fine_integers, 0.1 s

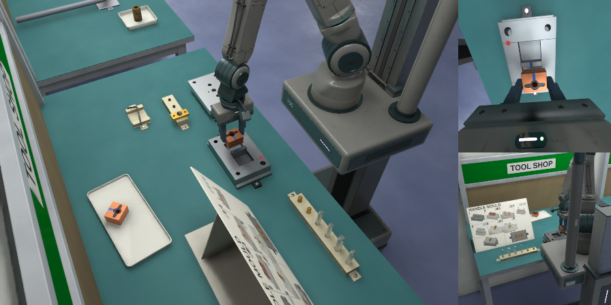R 388 -29 91, 1 1 -100, 100 7 1, 50. Base. Camera 725 729 943, -26 -61 -75, -91 41 -1
38766,-2877,9058,-21427,-22969,-142,4975,0,0,0

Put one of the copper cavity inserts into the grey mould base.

38270,-3129,9151,-21411,-22959,-101,3970,3,0,-2
